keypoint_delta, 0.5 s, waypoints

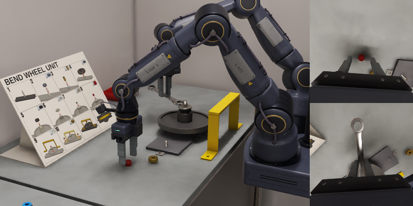R 33 548 1697, 0 100 0, 88 0 48, 19. L -86 637 1336, 0 100 0, 45 0 90, 58. Base. Camera 1527, 0 33 94, 100 1 0

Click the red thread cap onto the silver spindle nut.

R512499486507500506490500497 L501516501481499461519499537 B500500500
